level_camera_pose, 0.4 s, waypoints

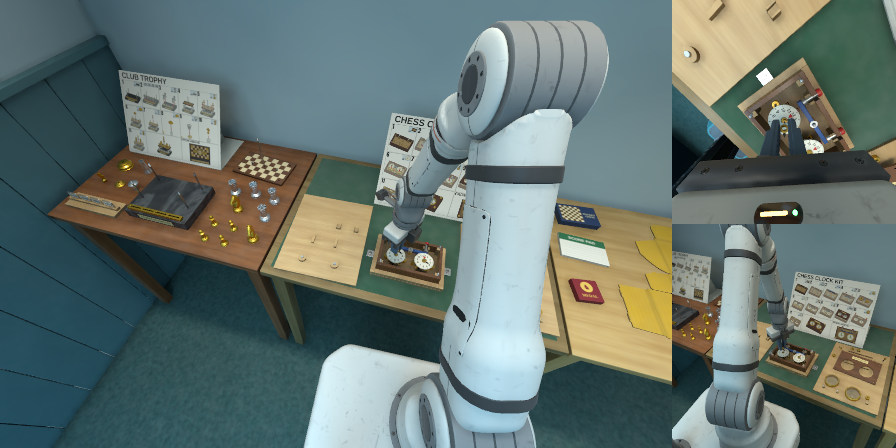R 172 685 449, 0 100 1, 72 0 70, 11. Base. Camera 764, 0 79 61, 100 0 0
R543671362500600501572500570011 B500500500

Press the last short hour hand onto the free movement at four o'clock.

R543675363500600501567499574000
